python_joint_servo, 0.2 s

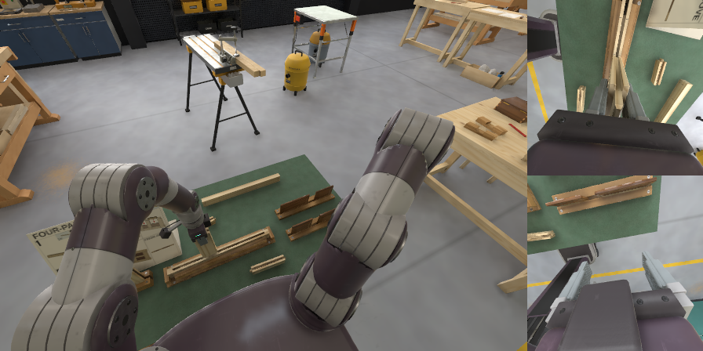R joints 60 21 27 104 0 28 -60, 239 -500 1025, 0 0 -100, 0 -100 0, 94. L joints -24 31 26 99 0 24 -66, 403 35 979, -1 0 -100, 100 0 -1, 28. Torso joints 819. Base. Camera 13 -34 1693, 60 -27 -75, -41 -91 0
right.servo_j([1.050, 0.371, 0.463, 1.815, 0.000, 0.493, -1.050])
right.gripper.move(0.094)
left.servo_j([-0.420, 0.539, 0.460, 1.723, -0.001, 0.426, -1.151])
left.gripper.move(0.028)
torso.move(0.819)
base.move(0.000, 0.000, 0.000)

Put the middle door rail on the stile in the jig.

left.servo_j([-0.422, 0.571, 0.476, 1.708, 0.000, 0.392, -1.150])
left.gripper.move(0.000)
